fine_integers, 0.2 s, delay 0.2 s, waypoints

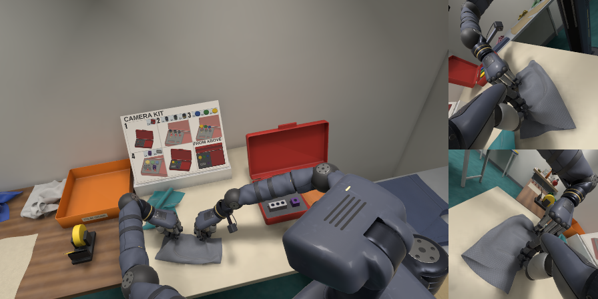R 551 128 15, 2 8 -100, 29 95 8, 0, tips 14 49 120, 21 57 125, 4 52 123, -13 53 121, -28 55 109. L 600 247 30, -3 -6 -100, 39 92 -6, 0, tips 14 -47 121, 20 -59 125, 4 -55 123, -13 -52 122, -28 -54 109. Base. Camera -77 249 977, 72 -26 -64, -39 -92 -7
55114,12809,1484,4666,30914,1272,0,1447,4931,11981,2078,5733,12508,431,5221,12290,-1287,5260,12135,-2790,5484,10906,59957,24667,3027,-6295,-30618,983,0,1444,-4716,12062,2001,-5893,12533,363,-5475,12342,-1250,-5205,12173,-2780,-5396,10942,0,0,0

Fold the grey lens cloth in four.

55123,12574,1663,4664,30943,1091,0,1922,6959,10863,1970,3923,11784,495,4820,12135,-1286,5196,12133,-2791,5380,10907,60063,24578,3029,-6291,-30607,987,0,1888,-6920,10812,1998,-4085,11772,441,-4899,12073,-1252,-5244,12175,-2769,-5439,10943,-4,1,1
